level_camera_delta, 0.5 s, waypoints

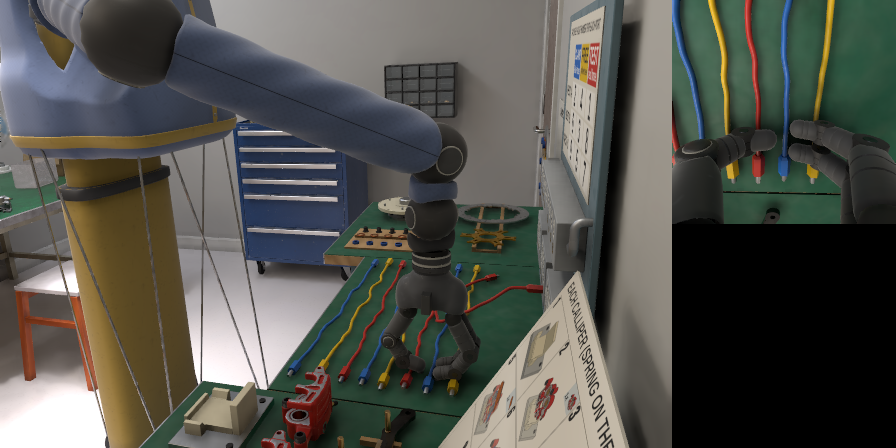R 130 495 788, -1 100 -3, 94 0 -33, 14, tips 0 -20 158, 15 16 159, -15 17 159. Base. Camera 499, -1 29 96, 100 5 0

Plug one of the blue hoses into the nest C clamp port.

R501502500500500500492t500506500i500498500m500496501 B500500500
